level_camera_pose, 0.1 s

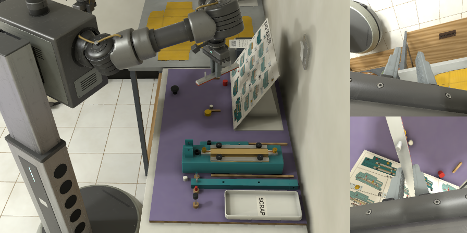R 105 978 1391, 0 100 1, -55 0 84, 17. L -469 988 1854, 0 100 0, 51 0 86, 28. Base. Camera 1973, -4 65 76, 100 6 0
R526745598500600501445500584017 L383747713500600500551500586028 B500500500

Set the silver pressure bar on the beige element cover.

R526744598500600501445500584000 B500500487
